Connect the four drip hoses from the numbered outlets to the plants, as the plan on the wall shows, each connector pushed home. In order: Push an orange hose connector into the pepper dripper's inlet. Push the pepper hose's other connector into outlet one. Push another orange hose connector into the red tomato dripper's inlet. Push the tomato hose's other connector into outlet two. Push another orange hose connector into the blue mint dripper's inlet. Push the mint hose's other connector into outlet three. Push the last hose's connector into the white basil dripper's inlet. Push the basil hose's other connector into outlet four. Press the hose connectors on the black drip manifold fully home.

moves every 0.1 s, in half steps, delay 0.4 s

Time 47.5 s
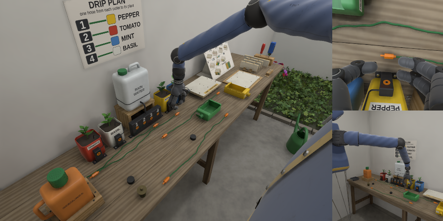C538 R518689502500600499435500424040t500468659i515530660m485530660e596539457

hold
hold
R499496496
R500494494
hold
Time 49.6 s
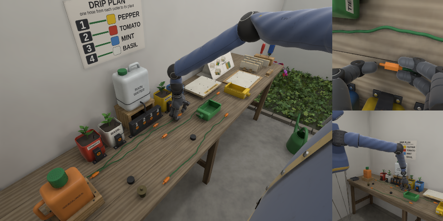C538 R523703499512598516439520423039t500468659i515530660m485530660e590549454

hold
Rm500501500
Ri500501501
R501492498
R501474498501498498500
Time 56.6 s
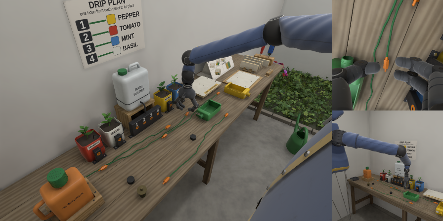C538 R532691496500600500411500546028t500474658i515524660m485524660e620554456

hold
hold
R497516501
R495536503502502501500
R495542503
R497534501
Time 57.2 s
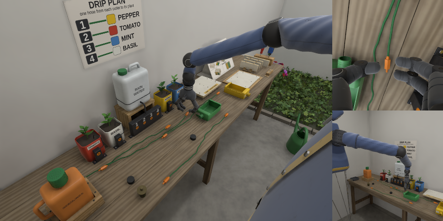C538 R533694497500600500412500548028t500474658i515524660m485524660e619556455

R501526496
R506516494
R506506496
hold
R501500498t500504501i500496500m500496500
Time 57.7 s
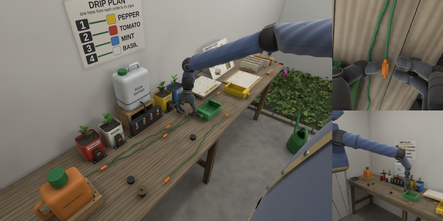C538 R533703498500600500413500549028t500474658i515524660m485524660e616562454

Rt500505501i500495500
Ri500495500m500495500
Rt500499500i500495500m500495500
Ri500495500m500495500
Ri500495500m500495500
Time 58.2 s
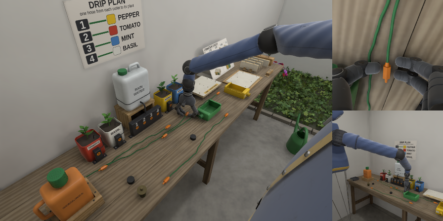C538 R533705498500600501413500549026t500475658i515524660m485523660e616563454

Ri500495500m500495500
Rt500499501i500495500m500495500
Ri500495500m500495500
Ri500495500m500495500
Ri500495500m500495500
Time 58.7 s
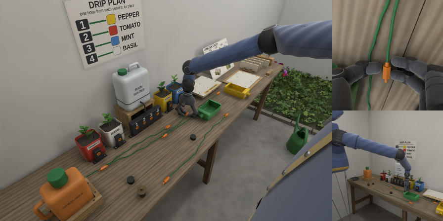C538 R533705498500600501413500549017t500476658i515516660m485516660e616563454

Ri500495500m500501500
Ri500495500
Rt500503501i500498500m500499500
Rt500511496i500494496m500492496
R501500496t500519491i500488492m500485492
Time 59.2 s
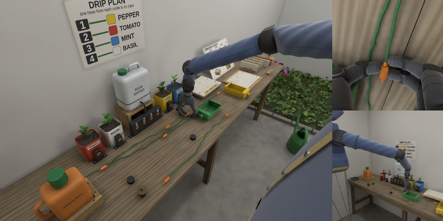C538 R533705498500600501413500548010t500476658i515508660m485509660e616563454

Rt500525486i500483488m500480488
R499492497
R499482497
R501470498i500482488
R501462498t500519489i500484490m500482490e503482505
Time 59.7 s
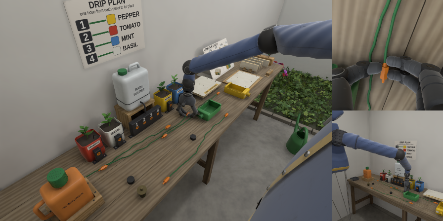C538 R534705498500600501413500549006t500479658i515506660m485509660e616563454

R501464498t500516492i500487493m500484492e501482504
R501470498e497488503
R501482496t500517491i500486492
R499490497t500518490i500485491m500483490
Rt500520488i500483489m500481488
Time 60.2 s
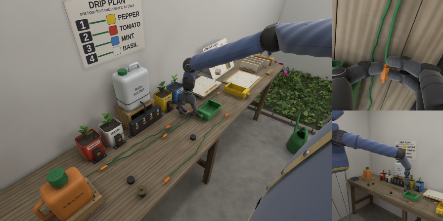C538 R533700498500600501413499549005t500480658i515506660m485509661e618560455

Rt500522487i500482488m500479487
Rt500523486i500481487
hold
hold
R503470484498500499500
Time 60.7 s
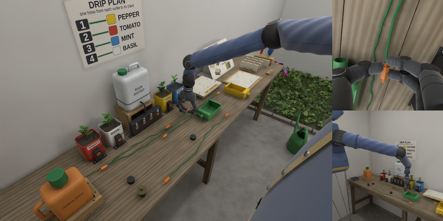C538 R533696498500600501413499549005t500481658i515506661m485509661e619557455

R504442470
R505420458498494499500
R509408448498490499500
R509402446498488499500e541452505
R510402444498486499500e534454505
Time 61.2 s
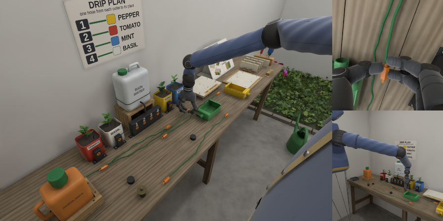C538 R533695497500600500413500549004t500481658i515506661m485509661e620556455

R508400444498486499500e530454504
R510400444498486499500e531458502
R510400444498486499500e525458502
R510400442499486497500
R510398444499484497500
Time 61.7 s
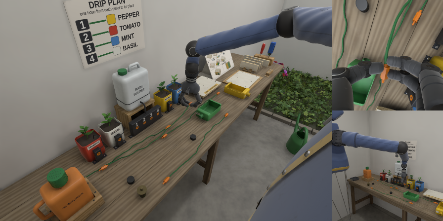C538 R535669483499600500408499540004t500481658i515506661m485509661e634542457

R506402449496482499500e517458499
R502410461496474499500e506438502
R499424479499468497500
R494448500499464497500e485426501
R492474518498462499500e481434500
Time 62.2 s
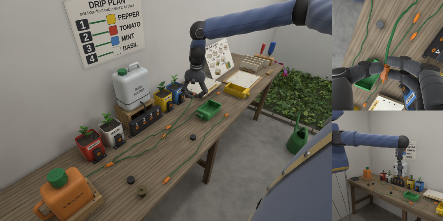C538 R538643469499600501404499527004t500481658i515506661m485509661e642530457

R488488536498462499500
R486504544498462499500
R484518549500462500500
R483528551502462501500
R479536550502464501500
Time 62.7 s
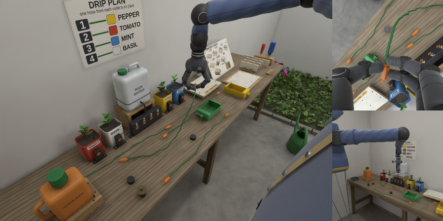C538 R537629467499600500400499500004t500481658i515506661m485509661e640516457

R476544549502464501500e452512505
R474554546502464501500
R471562543502462501500
R471572537502466501500
R470576532502470501500
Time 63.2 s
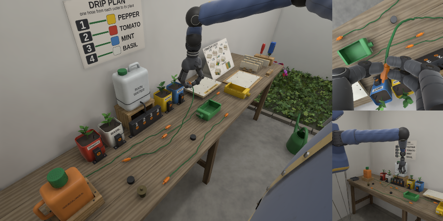C538 R532637482500600499407500462004t500481658i515506661m485509661e630517458

R470578526500472500500
R470578522498474499500e425542499
R473578519499478497500
R474574517499480497500
R479572512499484497500
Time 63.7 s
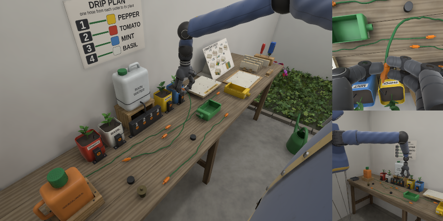C538 R525656494501600498424500435004t500481658i515506661m485509661e614526459

R484566510499488496500
R490562505497492495500
R493558502497494495500
R495552503501496498500
R496544501
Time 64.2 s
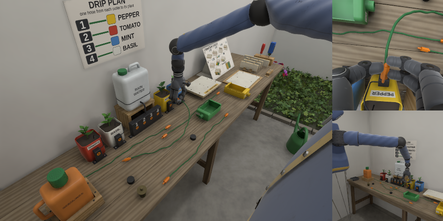C538 R518677500505600495438499422004t500481658i515506661m485509661e595537457

R499524497502498501500
hold
hold
hold
hold
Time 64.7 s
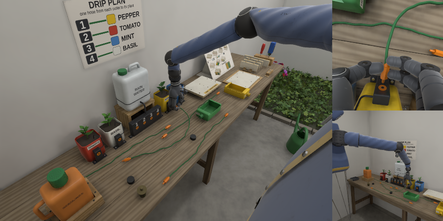C538 R517692501508599493441499419004t500481658i515506661m485509661e586547454

hold
R501496498
hold
hold
R498496499505500504500e502502501
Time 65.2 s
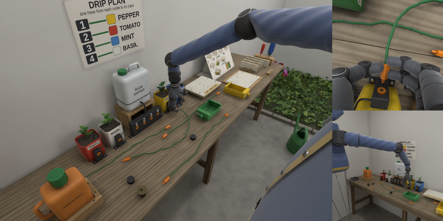C538 R517693501508600494442499419004t500481658i515506661m485509661e587547454

R493496502508500509500e513498504
R490494505
R490494505
R491496503
R492498504
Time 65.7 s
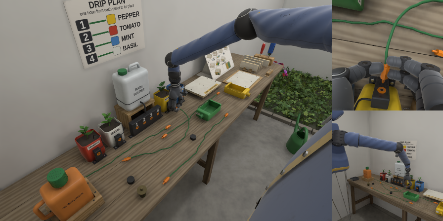C538 R516693501507600495442500419004t500481658i515506661m485510661e588546454

R495496503
R495496503
R494494504
R492496504
R489496507
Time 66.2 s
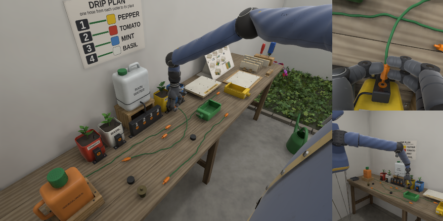C538 R514693503504600497442500419004t500481658i515506661m485510661e587546454

R486494510
R484494511
R484494511
R486492512
R489492509
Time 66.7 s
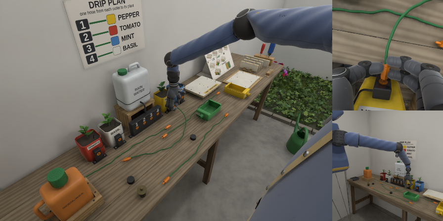C538 R512693505504600497442500419004t500481658i515506661m485510662e584547453

hold
R492492506
R496494501
R499496497
R501496498
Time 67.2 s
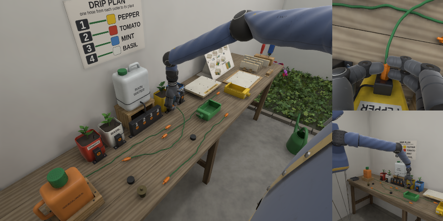C538 R511693506504600497442500419004t500481658i515507661m485510662e582548453

hold
hold
R499496497t500521487i500483488m500480487
Rt500513494i500494494m500491493
Rt500503499i500507498m500503497
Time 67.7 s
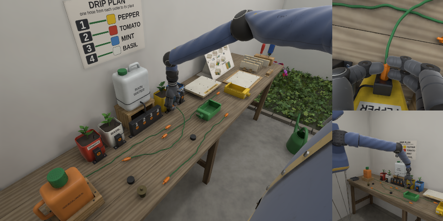C538 R511693506504600497442500419004t500481658i515507661m485510662e583548453

R499496497t500499500i500511499m500508498
Rt500499501i500510499m500507498
Rt500499501m500506499
Ri500502500m500502500
hold
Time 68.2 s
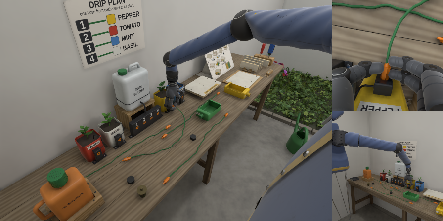C538 R511693506504600497442500419010t500481658i515514660m485514660e583548453

R501486496t500493499i500505500m500505500
R504466493t500492500
R503450478500492500500m500505500
R502446450500482500500t500499500
R493456426500472500500
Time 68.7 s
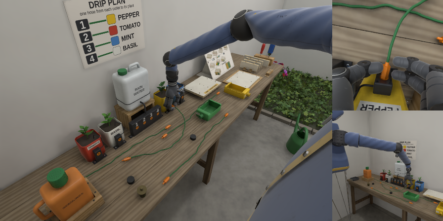C538 R511692506504600497442500419019t500478659i515520660m485520660e583547453

R479468411500468500500e499466504
R463482406500468500500t500501500e477478499
R449490405500472500500
R442494407499474502500
R441496411499476502500
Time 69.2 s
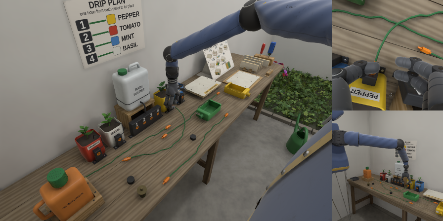C538 R510682495504600499455500411029t500473659i515524660m485525660e590538456

R441496411499476502500
R439496411499476504500e452500486
R440496413499478504500
R439496411499478504500
R441498411499478502500
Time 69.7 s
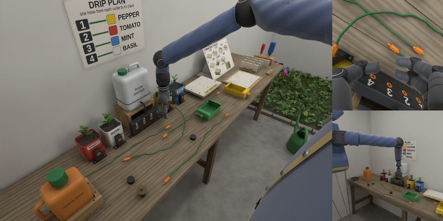C538 R493680469503600500481501402028t500474659i515524660m485525660e581534454

R440498413499476502500e436504477
R438498412500476500500
R438496412500478500500
R439498411500478500500
R440498413500476500500e430506464
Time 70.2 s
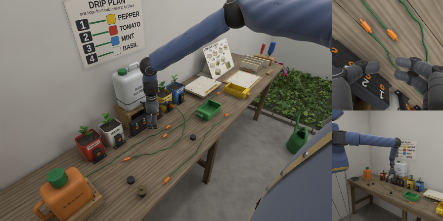C538 R476680446500600500502500400028t500474659i515524660m485525660e567534450

R440500413500476500500e429504460
R439506415500478500500e428514457
R444522421499480502500e434522457
R452540428499480502500e438534457
R463544446502484501500e452540461
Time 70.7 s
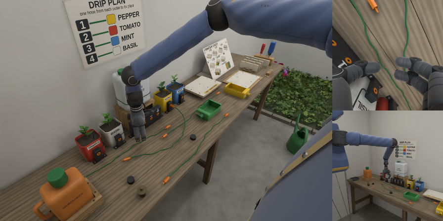C538 R459680423500600500524500403028t500474659i515524660m485525660e548534441

R476552457500488500500e464548467
R487538477499492502500e476530477
R495514490e492514491
hold
R501498496
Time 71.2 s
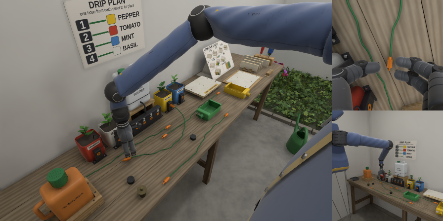C538 R448690407501600500539500408028t500474659i515524660m485525660e535540432

hold
hold
hold
R499500497
hold
R501498498
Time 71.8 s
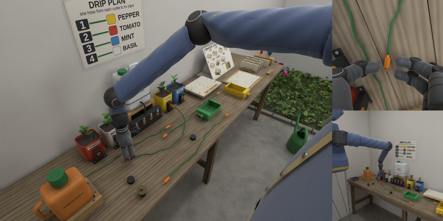C538 R447693406500600500541500409028t500474659i515524660m485525660e532544430

hold
hold
R501514498500502500500
R503532497500504500500
R505540497503504499500
R503536499502504501500
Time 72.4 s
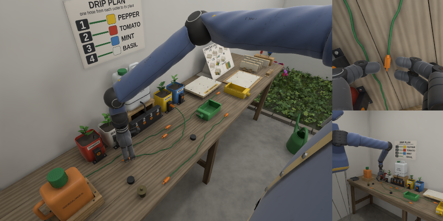C538 R447694406500600500541500409028t500474659i515524660m485525660e532544430

R501530496
R503522499
R501512498
hold
hold
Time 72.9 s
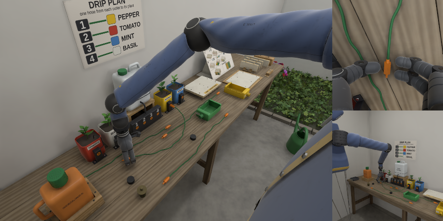C538 R447702406500600500538500408028t500474659i515524660m485525660e532550428

Rt500504500i500496500m500496500
hold
Rt500504500i500496500m500496500
Rt500503500i500496500m500496500
Rt500503500i500496500m500496500
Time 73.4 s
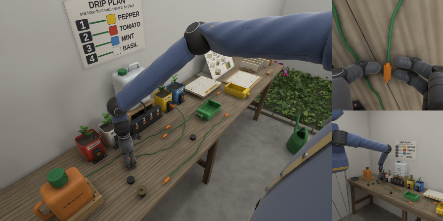C538 R447705406500600500538500408027t500474658i515524660m485525660e532553427

Rt500503500i500496500m500496500
Rt500503500i500496500m500496500
Rt500503501i500496501m500496501
Rt500503501i500496501m500496501
Rt500498500i500495500m500501500
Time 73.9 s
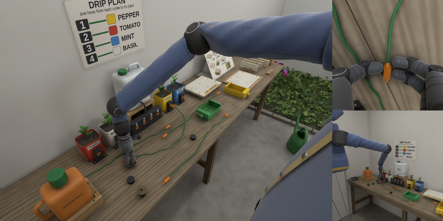C538 R447705406500600500538500408015t500480658i515518659m485518660e532553427

Ri500495500
R501500498i500494500
Ri500495500
Ri500495500
Rt500501500i500498500
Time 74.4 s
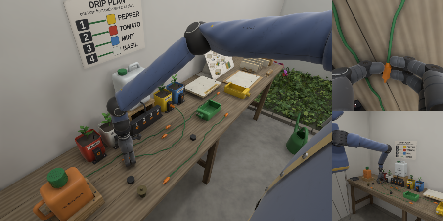C538 R447705406500600500538500408011t500481659i515512660m485516660e532553427

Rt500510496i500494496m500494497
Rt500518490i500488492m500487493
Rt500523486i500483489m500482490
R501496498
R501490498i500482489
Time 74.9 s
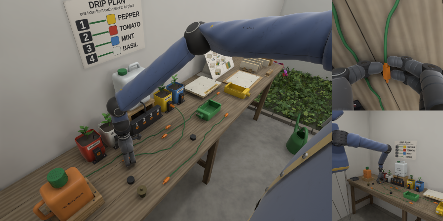C538 R447705406500600500538500408010t500480659i515508660m485517660e532553427

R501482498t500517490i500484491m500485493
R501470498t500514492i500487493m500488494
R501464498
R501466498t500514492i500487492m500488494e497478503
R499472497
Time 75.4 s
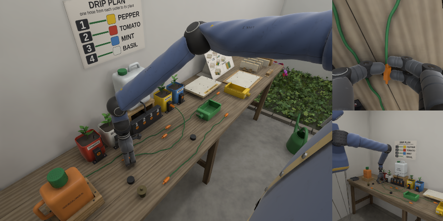C538 R448704406500600500538500408005t500484657i515508660m485515659e532552427

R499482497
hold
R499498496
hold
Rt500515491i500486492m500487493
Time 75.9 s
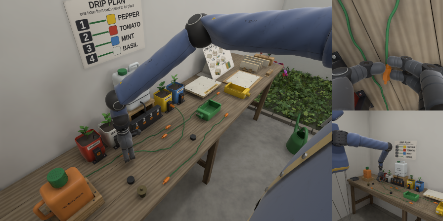C538 R447696406499600500538501408004t500484657i515507660m485514659e533546429

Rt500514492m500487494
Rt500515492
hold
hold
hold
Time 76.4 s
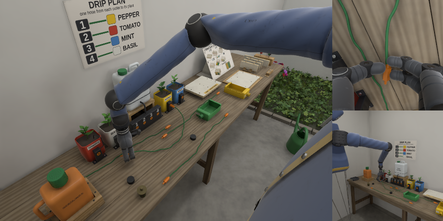C538 R447696406500600500538500408004t500484657i515507660m485515659e533546429

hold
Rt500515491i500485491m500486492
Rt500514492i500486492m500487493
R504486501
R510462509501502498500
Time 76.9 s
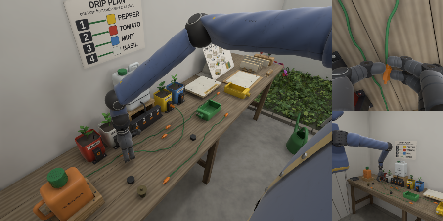C538 R447696406500600500538500408004t500485657i515507660m485515660e532546429

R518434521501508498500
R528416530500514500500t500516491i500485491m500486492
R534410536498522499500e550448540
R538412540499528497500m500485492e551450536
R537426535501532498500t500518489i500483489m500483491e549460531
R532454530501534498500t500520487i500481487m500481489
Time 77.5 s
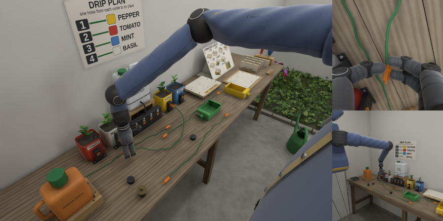C538 R450689408500600501536501407004t500485657i515507660m485515660e536541432

R526478523499536497500i500481488
R523500520499538497500t500519488i500482489m500482490
R519512519501538498500
R515520524501538498500t500520488i500482488m500481490
R511524531499536496500
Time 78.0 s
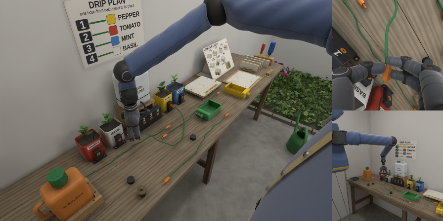C538 R459669418499600500511500401003t500485657i515507660m485515660e550529442

R507530542500536494500m500481489
R500534551500538494500t500518489i500483489m500483490e494534492
R495538559499538496500t500514492i500486491m500485492e490536491
R492542563499536496500e485540487
R496548558497532495500t500516490i500484490m500484491
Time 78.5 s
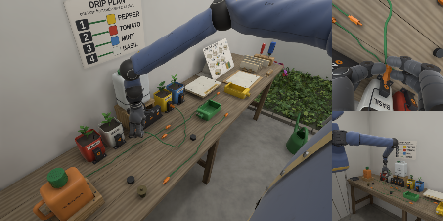C538 R464673425502600499476500403002t500486657i515506660m485515660e556535445

R498548546499524497500t500518489i500483489m500482490
R501546530503516499500t500520487i500481487m500481489
R505536512502510501500
hold
hold
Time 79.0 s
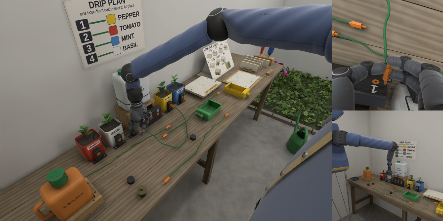C538 R464685441506600495445500417003t500486657i515507661m485515660e553545442

hold
hold
R495500503502496501500
R490500505502494501500
R491498503
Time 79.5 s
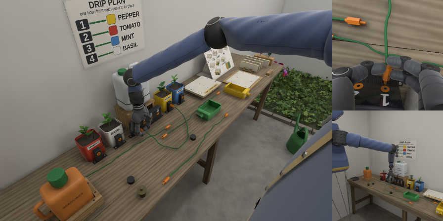C538 R464693445506600495438500422002t500486657i515506661m485515660e553551441

R493498502500498500500
R497498503
R497496503
R495496503
R492496504
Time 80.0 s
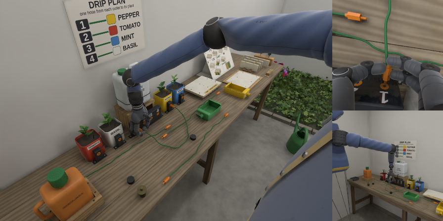C538 R463693446506600496440500420002t500486657i515507661m485515660e551552440

R487496506
R484496511
R483496513
R483494513
R483494513
